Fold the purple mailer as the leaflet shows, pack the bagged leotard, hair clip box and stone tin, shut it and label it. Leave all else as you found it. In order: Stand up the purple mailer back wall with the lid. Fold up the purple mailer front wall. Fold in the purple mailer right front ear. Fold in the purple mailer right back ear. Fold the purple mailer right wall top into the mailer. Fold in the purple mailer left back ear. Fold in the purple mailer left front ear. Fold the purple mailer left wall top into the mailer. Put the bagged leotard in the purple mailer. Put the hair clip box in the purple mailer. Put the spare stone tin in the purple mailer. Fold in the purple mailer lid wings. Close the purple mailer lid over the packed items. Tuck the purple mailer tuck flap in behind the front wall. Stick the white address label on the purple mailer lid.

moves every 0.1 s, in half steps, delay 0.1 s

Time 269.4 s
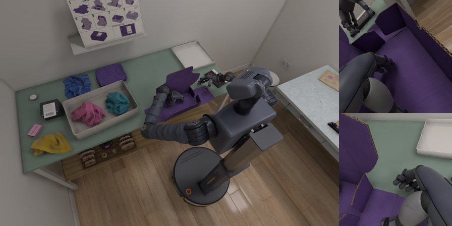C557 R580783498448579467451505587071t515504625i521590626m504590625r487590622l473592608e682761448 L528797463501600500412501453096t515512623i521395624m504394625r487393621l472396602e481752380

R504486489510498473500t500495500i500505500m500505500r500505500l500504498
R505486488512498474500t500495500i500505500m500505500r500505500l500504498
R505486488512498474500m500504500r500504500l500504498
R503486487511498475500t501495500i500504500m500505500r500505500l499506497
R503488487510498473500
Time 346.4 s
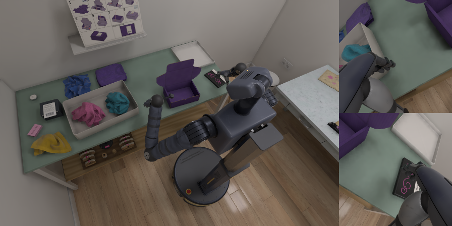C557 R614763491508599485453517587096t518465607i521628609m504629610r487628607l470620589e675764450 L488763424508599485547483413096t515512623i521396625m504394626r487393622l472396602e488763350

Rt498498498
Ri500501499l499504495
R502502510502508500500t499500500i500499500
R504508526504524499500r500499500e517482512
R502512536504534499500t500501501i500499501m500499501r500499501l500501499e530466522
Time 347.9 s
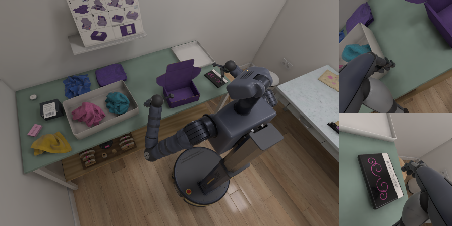C557 R616771516501600492528508596096t515468610i521625611m504626611r488628607l470622587e672757461 L488763424508599485547483413096t515512623i521396625m504394626r487393622l472396602e488763350

R503512540506536499500t500503502i500498502m500499501
R505512540506536499500t500499500i500501500m500501500r500499501l501500500
R505512540506536499500t500503503i500499501m500499501r500499501l500501499
R503512540506536499500t500499499m500501500r500498501l500500499e480482527
R501514539504536499500t500499500i500499500m500499501e497460540
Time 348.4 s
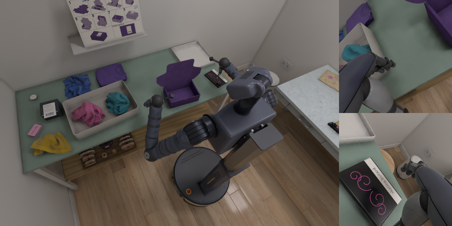C557 R617774527500600496559503581096t515470612i521624612m504626612r488626609l471621588e663756465 L488763424508599485547483413096t515512623i521396625m504394626r487393622l472396602e488763350

R505512540506538499500t500500499i500499501r500499501l500500501e500450543
R505512540506538499500t500504503i500497502e493454539
R505508532504528499500t500501500i500499500e490468527
Rt500503502i500499501m500499501e495486512
R500500502t500498499i500502499
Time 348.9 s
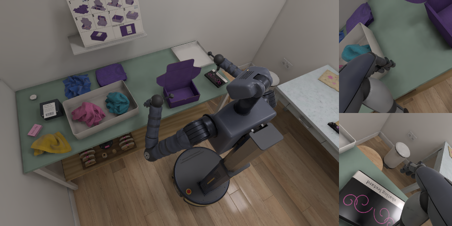C557 R618777535501600500578499562096t515471613i521622613m504625613r488625610l471620589e662747474 L488763424508599485547483413096t515512623i521396625m504394626r487393622l472396602e488763350

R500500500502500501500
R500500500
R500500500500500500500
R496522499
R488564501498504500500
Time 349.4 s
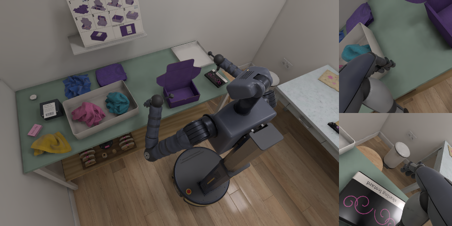C557 R618779536501600500578499562096t515469612i521623613m504624613r488625610l471620589e661748473 L488763424508599485547483413096t515512623i521396625m504394626r487393622l472396602e488763350

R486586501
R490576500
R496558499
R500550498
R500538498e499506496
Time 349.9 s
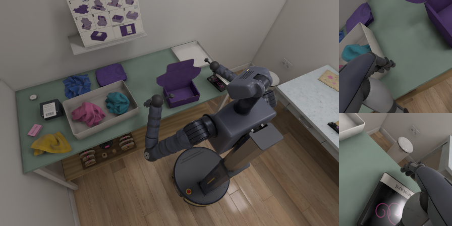C557 R616797536501600500580500561096t515469612i521623613m504624613r488625610l471620589e658754469 L488763424508599485547483413096t515512623i521396625m504394626r487393622l472396602e488763350

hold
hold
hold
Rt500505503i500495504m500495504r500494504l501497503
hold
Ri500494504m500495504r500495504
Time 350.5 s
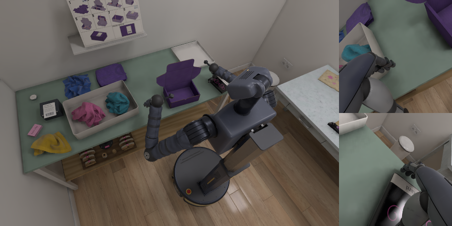C557 R615800536500600500580500561096t515471613i521621615m504622616r488622612l471619590e658754469 L488763424508599485547483413096t515512623i521396625m504394626r487393622l472396602e488763350

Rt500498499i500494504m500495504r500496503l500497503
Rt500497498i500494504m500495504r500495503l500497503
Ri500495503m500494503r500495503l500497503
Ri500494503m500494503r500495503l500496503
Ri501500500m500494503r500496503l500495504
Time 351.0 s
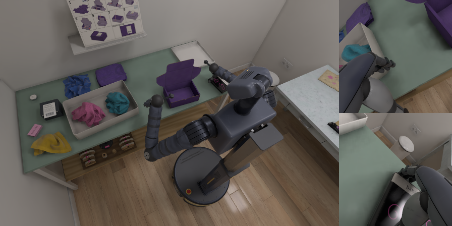C557 R615799536500600500580500561096t515470612i521613620m504614621r488614617l472614595e658754469 L488763424508599485547483413096t515512623i521396625m504394626r487393622l472396602e488763350

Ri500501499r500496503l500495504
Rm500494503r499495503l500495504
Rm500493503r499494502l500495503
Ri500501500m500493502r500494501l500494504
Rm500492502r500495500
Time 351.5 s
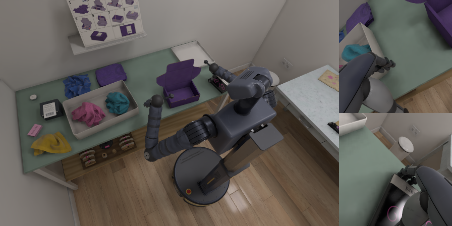C557 R616799536501600500580499561096t515469612i521613620m504611624r487606621l472605602e658754469 L488763424508599485547483413096t515512623i521396625m504394626r487393622l472396602e488763350

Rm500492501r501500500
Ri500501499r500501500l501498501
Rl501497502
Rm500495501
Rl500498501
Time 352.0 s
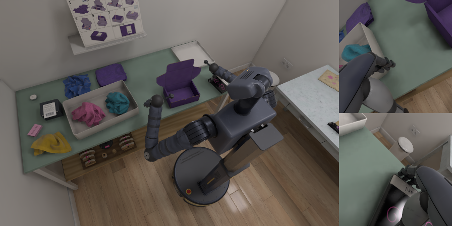C557 R616799536501600500580499561096t515469612i521614619m504608624r487606621l473600605e658754469 L488763423508599485547483413096t515512623i521396625m504394626r487393622l472396602e488763350

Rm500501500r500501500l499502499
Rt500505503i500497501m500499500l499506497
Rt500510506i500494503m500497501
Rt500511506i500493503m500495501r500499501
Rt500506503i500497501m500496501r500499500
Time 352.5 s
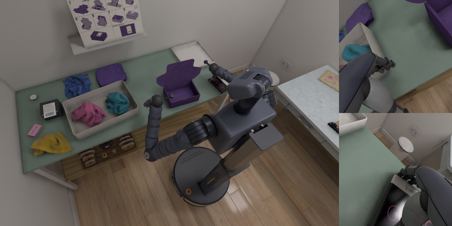C557 R615799536501600500580499561096t516475616i521611621m504609624r487608621l472604602e658754469 L488763423508599485547483413096t515512623i521396625m504394626r487393622l472396602e488763350

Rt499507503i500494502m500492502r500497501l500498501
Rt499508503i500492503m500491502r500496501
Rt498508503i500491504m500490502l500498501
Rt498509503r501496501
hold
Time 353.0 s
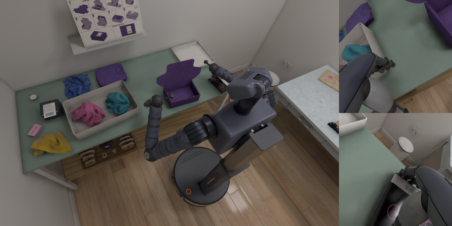C557 R615799536501600501580499561096t517478618i521612621m504609624r487608621l472602603e658754469 L488763423508599485547483413096t515512623i521396625m504394626r487393622l472396602e488763350

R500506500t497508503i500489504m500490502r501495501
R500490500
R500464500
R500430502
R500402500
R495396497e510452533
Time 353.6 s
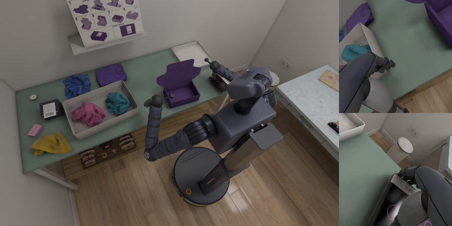C557 R615789536500600500580500561096t516477618i521611621m504608625r488607621l472602603e659750472 L488763424508599485547483413096t515512623i521396625m504394626r487393622l472396602e488763350

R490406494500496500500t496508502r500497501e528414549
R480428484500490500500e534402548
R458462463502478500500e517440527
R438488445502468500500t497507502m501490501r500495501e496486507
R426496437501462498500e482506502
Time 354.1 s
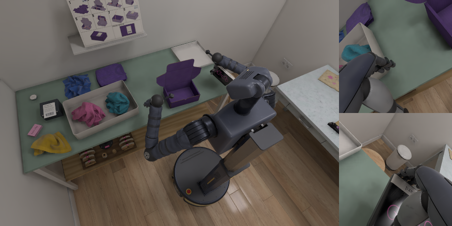C557 R608771530500600502572498570096t516477618i521611621m504608625r487608621l472602603e663735480 L488763424508599485547483413096t515512623i521396625m504394626r487393622l472396602e488763350

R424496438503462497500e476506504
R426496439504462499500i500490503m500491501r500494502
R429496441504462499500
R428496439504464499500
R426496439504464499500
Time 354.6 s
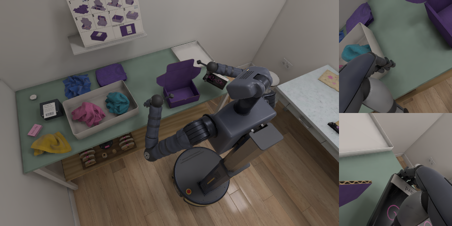C557 R588770514501600506543494590096t516477617i521610622m504607625r487607622l472602603e655737481 L488763424508599485547483413096t515512623i521396625m504394626r487393622l472396602e488763350

R427496441504462499500
R429496441504462499500e460502505
R428496439504464499500e456500506
R428494439504464499500e451500503
R429494441504462499500t497506502e451502499
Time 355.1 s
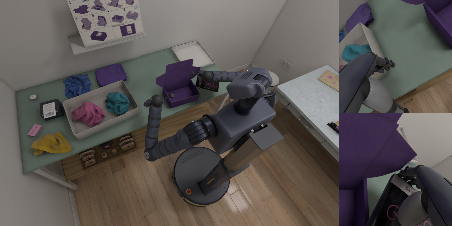C557 R568769497498599511510489599096t516477617i521610622m504607625r487607622l472602603e644738482 L488763424508599485547483413096t515512623i521396625m504394626r487393622l472396602e488763350

R429496441504462499500e451500499
R429496441504464499500e448498498
R428496439504464499500e446498496
R428496439503462497500e445498494
R439496451504468499500e455496494
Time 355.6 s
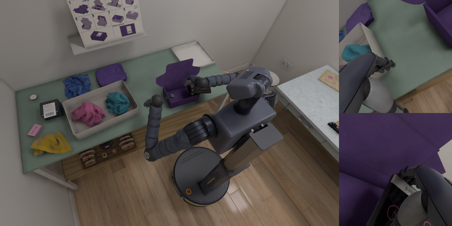C557 R549768481496599514475486596096t516477617i521610622m504607625r487606622l472602603e629738481 L488763424508599485547483413096t515512623i521396625m504394626r487393622l472396602e488763350

R467496475502484500500
R492498494500496500500
R502500500
hold
hold
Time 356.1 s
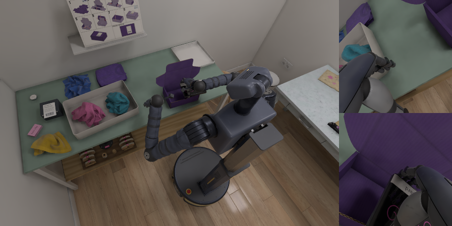C557 R542767476494599514464485592096t516477617i521610622m504607625r487606622l472602603e626738480 L488763424508599485547483413096t515512623i521396625m504394626r487393622l472396602e488763350

R493510516500498500500
R485524532500496500500
R484532539500496500500
R487536532
R492542520
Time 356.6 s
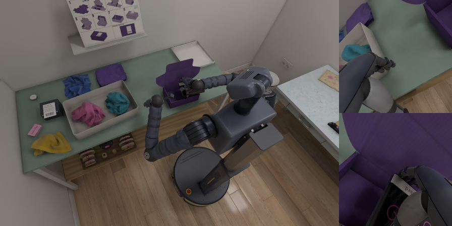C557 R539773483494599514462485591096t516477617i521610622m504607625r487606622l472602603e628739480 L488763424508599485547483413096t515512623i521396625m504394626r487393622l472396602e488763350

R496546511
R499550504e504514493
R500552500e504514493
R500552500i500492502r501493502
R500552500498500500500
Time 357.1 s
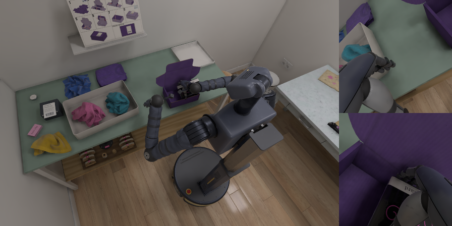C557 R538787485494599514462485591096t516477617i521606623m503607625r487607622l473603603e629744478 L488763424508599485547483413096t515512623i521396625m504394626r487393622l472396602e488763350

R500552500493500497500t497507502i500497501l499497502
R501550498489500496500t497506503i500502500m501493501r501495501l498498501
R502532500491500498500t499502501i500502500m501498501r500498501l499497502
Rt501499500m500501500r500501500l499499501
Rt500498499i500502500m500502499r500502499l499499501
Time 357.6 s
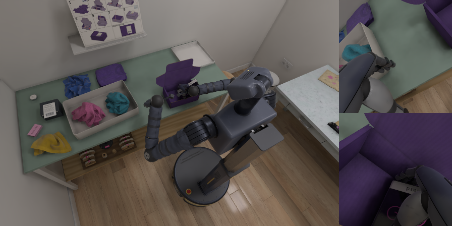C557 R538794485496599510461489591096t515476617i521604624m503608625r487608622l474608600e629746476 L488763423508599485547483413096t515512623i521396625m504394626r487393622l472396602e488763349

Rt501497498i500504500m500503498r500503498l499500500
Rt500496497m500504497r499503498l499501500
Rt500493494i500512493m500508494r500505497l498503498
Rt497492494i499514491r500503497l498503497
Rt498490493i499513491m501509495r500503497l498503498
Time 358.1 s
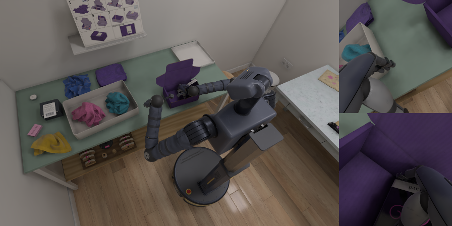C557 R538795485497600509461490592096t515476616i521613621m503612621r487613618l473614595e629747476 L488763423508599485547483413096t515512623i521396625m504394626r487393622l472396602e488763350

R504512499498500500500t499490492i500507495m501509496r500505497l498501499
Rt500489491m501509496
Rt500491493i501496502m501506498r500500501l498500500
Rt500498499i500492504m501501500r500492505l499499501
Rt500499500
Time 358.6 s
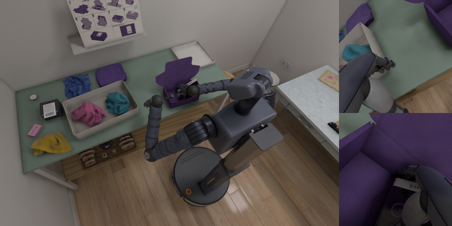C557 R538795485497600508461491592096t514475615i521616618m503614620r487617616l473616593e629747476 L488763423508599485547483413096t515512623i521396625m504394626r487393622l472396602e488763350

Rr500497501
Rt500502501i500497502m501499501r500498501
Rt500503501i500496502
R504508501m500498502r500499500
R504490501t500497498i500499501m500500501r500498501
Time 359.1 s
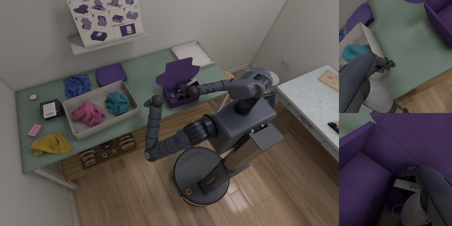C557 R538796485496599510461490591096t515478617i521610622m504612621r488613618l473616594e629747476 L488763423508599485547483413096t515512623i521396625m504394626r487393622l472396602e488763350

R504468501r500499500e501482512
R500444502t500498499i500501499m500503498r500502498e498474517
R500434500t500501501i500510494m500505497r500506496e493472516
R500424500498500499500t502501501i500508495m500506496
R500414500495500497500t500501501m500506496
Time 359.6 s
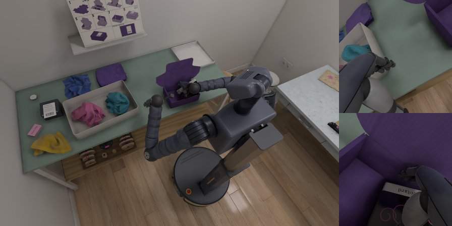C557 R539784485497600508461491592096t515476616i521615619m504615620r488616616l472614595e628741479 L488763424508599485547483413096t515512623i521396625m504394626r487393622l472396602e488763350

R504418489493500497500m500505497
R512432471493500497500
R521446450493500497500m500499501e491482506
R528458434493500496500e488490503
R523476447493500497500e489498498
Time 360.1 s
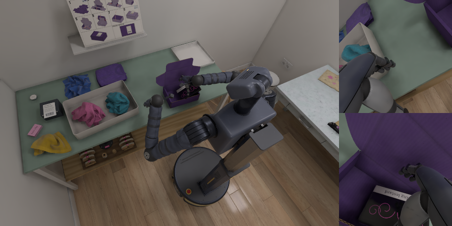C557 R542765477499600502461497592096t515476617i521617617m504619617r488618615l472614595e626735482 L488763424508599485547483413096t515512623i521396625m504394626r487393622l472396602e488763350

R511492477
R501500496
R500502500500500498500
hold
R500500500
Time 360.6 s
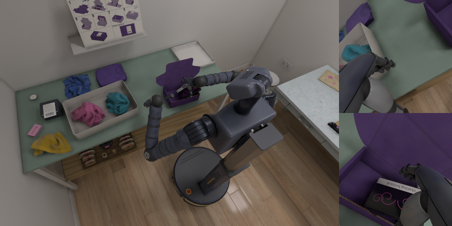C557 R544763472500600500461500592096t515476617i521617617m504618618r488618615l472614595e625735482 L488763424508599485547483413096t515512623i521396625m504394626r487393622l472396602e488763350

R506508517506500499500
R515516540513500495500
R523522552517502494500
R525522556519502493500
R523526552519502493500
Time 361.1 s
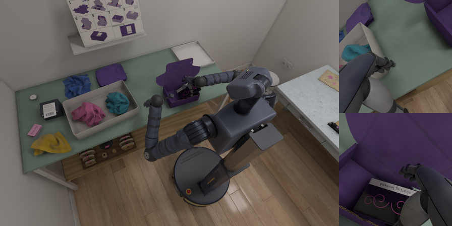C557 R548767480504599510462492592096t515476617i521617617m504618618r488618615l472614595e630735483 L488763424508599485547483413096t515512623i521396625m504394626r487393622l472396602e488763350

R519532545515500494500
R512544534509500496500
R505556521e516512496
R503564512498500499500
R503562505494500499500
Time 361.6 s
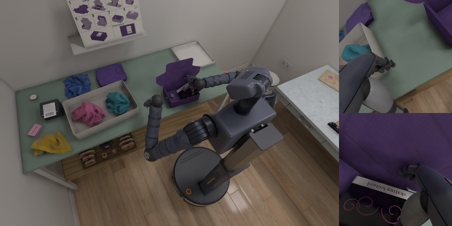C557 R551779490508598519462486591096t515476617i521617617m504618618r488618615l472614595e635737482 L488763424508599485547483413096t515512623i521396625m504394626r487393622l472396602e488763350

R504554501493500497500
R502542501493500497500
R502528501493500497500
Ri500494504m501496503r500495503
hold
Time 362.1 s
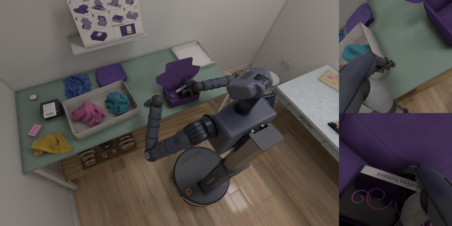C557 R552788490510599514461491592096t514477617i521617618m503617618r488618615l472617593e636740481 L488763423508599485547483413096t515512623i521396625m504394626r487393622l472396602e488763350

R504516501i500493504m500496503r500495503
Ri500497501m500495503r500501499
Rm500495503
Rt501501501i500495503m500499500r500499500
Rt501507503i500491504r500499500
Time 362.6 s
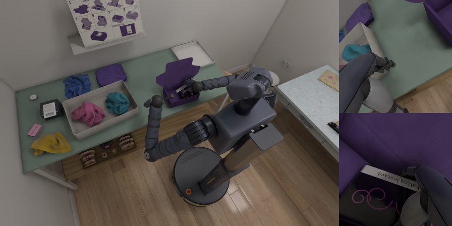C557 R551788491510599514461491592096t514477617i521615620m504612623r488616616l472617593e636740481 L488763423508599485547483413096t515512623i521396625m504394626r487393622l472396602e488763350

Rr500500501
Rt501505502i499489504m500498500r500501500
Rr500500501
hold
Rt502504502r500498501
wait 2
R497506497496502501500
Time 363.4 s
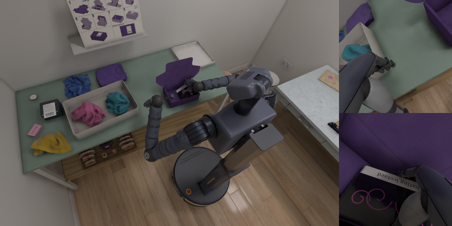C557 R551788491509599515461490591096t514478617i522615620m504612622r488615617l472616593e636740481 L488763423508599485547483413096t515512623i521396625m504394626r487393622l472396602e488763350

R490498494497500505500
R482494492497500507500
R475492489497500505500e482496500
R472496486497500505500t499505502i500495502r500499500l500499500e477498499
R470500486497500505500t498505502i500498501e478504495
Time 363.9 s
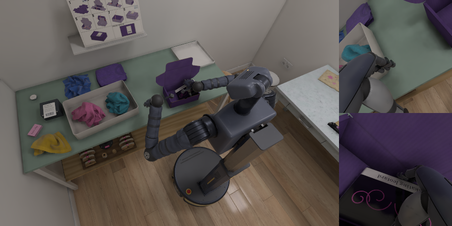C557 R546786488504599513461490591096t516478618i520609623m504611622r488614617l472613596e633740480 L488763424508599485547483413096t515512623i521396625m504394626r487393622l472396602e488763350

R473506488496500507500i501500500m500498501l500497502e484508493
R473508488494500510500t499506502i501498500m501494502l499493505
R475508489495500512500t499507502i500497501m501491503l499494504
R475510489495500514500t499507502i500494502
R486516493492500520500t501508502i500496501m500497501l500498501
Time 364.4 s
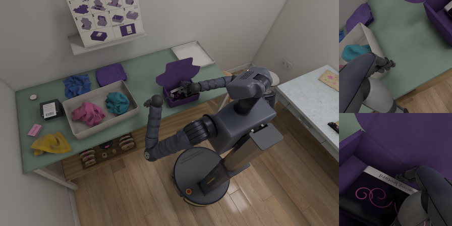C557 R539788485496600509462490592096t514486620i521603625m504606624r488614617l473603603e629743478 L488763424508599485547483413096t515512623i521396625m504394626r487393622l472396602e488763350

R495524497488500527500t501509503i500495501m500497501l499498501
R502526501486500530500t501498501i500501499m499493501r500496503l499495503
R505520503489500525500i500504498l499495503
Rt500496500m500495500r500496503l500495502
Rt500500501i500505498m500495500r500495502l500496502
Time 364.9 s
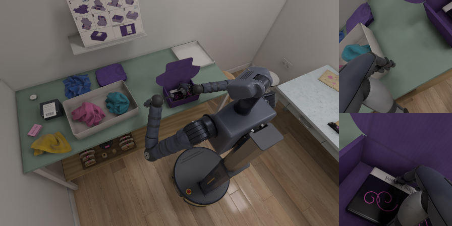C557 R537793485474597500464490593094t515488622i521595627m504599625r488610620l472593608e639748476 L488763424508599485547483413096t515512623i521396625m504394626r487393622l472396602e488763350

Rt500502501m500495500r500494501l500494501
R500500500t500503501i500506498m500495500r500495501l500495501
R500498500t500499500i501512497m500511500r500502500l499511495
R499478502498498499500t500496498i501513495m500516498r500505499l500518492
R497454507495496497500t500501500i500506498m500510499r500499500l500510496
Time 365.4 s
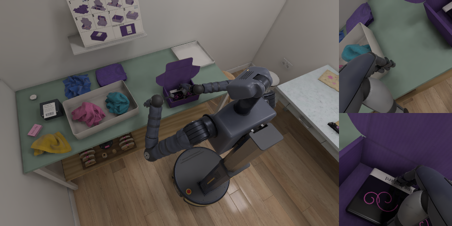C557 R537793485475597500464491593096t515488623i521601626m504602626r488607621l472595607e639748476 L488763424508599485547483413096t515512623i521396625m504394626r487393622l472396602e488763350

R502426508500496490500t500498499i500507497m500504499r500502499l500508495
R511408504508498480500e472448529
R529408499509502477500e478444530
R548422495507502478500
R571440489506500482500i500504498
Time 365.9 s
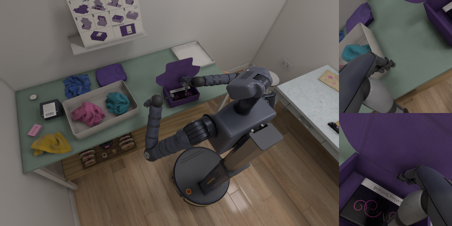C557 R542772486488599503462493592096t515485622i521605624m504610624r488609620l472607600e636736483 L488763424508599485547483413096t515512623i521396625m504394626r487393622l472396602e488764350

R591454485505500488500
R602466488502500491500
R603476494498498492500e589474502
R604490506492496492500
R607500516488496493500
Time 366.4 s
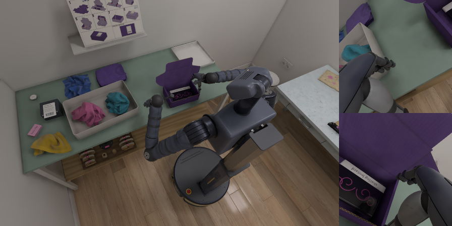C557 R567761483498600505460495591096t515485622i521605624m504610624r488609620l472607600e657729484 L488763424508599485547483413096t515512623i521396625m504394626r487393622l472396602e488763350

R607504520486496493500i500505498
R608504522486494493500
R605504520486494493500
R605504520486494493500
R605504520486494493500i500502499
